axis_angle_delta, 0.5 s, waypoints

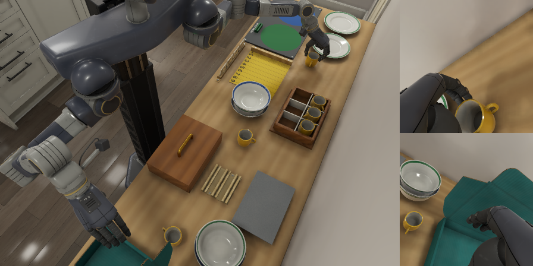R 377 -400 1128, 0 0 -100, 100 0 0, 96, tips 15 -12 123, 21 106 124, 4 106 125, -13 107 122, -28 104 102. L 317 732 917, 0 0 -100, -92 -39 1, 49, tips 15 -13 124, 24 -77 126, 6 -77 125, -10 -42 58, -22 -42 52. Base. Camera 690 -391 1877, -38 38 -84, 70 72 0

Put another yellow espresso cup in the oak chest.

right position: 0.0 0.0 0.0
left position: 2.2 -5.1 5.5; rotation: 0.00 0.01 1.00 7.5; gripper: 3.4; thumb: 0.1 -1.1 -0.1; index: -0.1 0.6 -0.1; middle: 0.0 0.6 -0.1; ring: -0.1 -0.1 -0.2; little: 0.0 0.0 -0.1
base: 0.0 0.0 0.0
